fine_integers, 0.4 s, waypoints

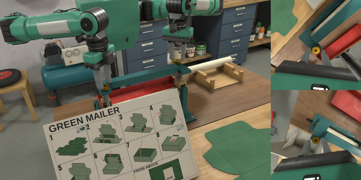R 687 -198 1058, 1 0 -100, -62 78 0, 38. L 622 128 1057, 0 0 -100, -78 -62 0, 38. Base. Camera 1369 -317 1420, -82 28 -51, 36 93 -8
68687,-19829,105789,-10358,29601,-46,3824,62237,12754,105714,28281,-13648,-29,3824,0,0,0

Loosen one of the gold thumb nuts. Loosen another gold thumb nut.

68684,-19823,105775,4384,31081,-11,3824,62247,12770,105659,18870,-25098,34,3824,1,21,1
